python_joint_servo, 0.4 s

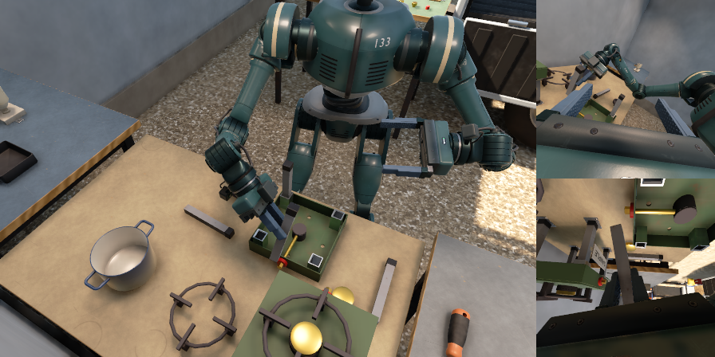R joints 46 16 -18 86 -117 89 122, 580 -91 170, 28 68 -68, -96 14 -26, 19. L joints 27 39 -10 118 -64 64 -30, 406 99 306, 9 -99 -7, -97 -10 22, 110. Torso joints 353. Base. Camera 990 -11 803, -65 -17 -74, -24 97 -2
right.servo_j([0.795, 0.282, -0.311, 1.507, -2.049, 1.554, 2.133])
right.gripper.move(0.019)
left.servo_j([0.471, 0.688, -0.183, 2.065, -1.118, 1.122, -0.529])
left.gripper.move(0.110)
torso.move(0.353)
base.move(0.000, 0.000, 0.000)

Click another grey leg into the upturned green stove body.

right.servo_j([0.764, 0.127, -0.293, 1.452, -2.050, 1.513, 2.350])
right.gripper.move(0.000)
left.servo_j([0.469, 0.688, -0.183, 2.065, -1.118, 1.122, -0.531])
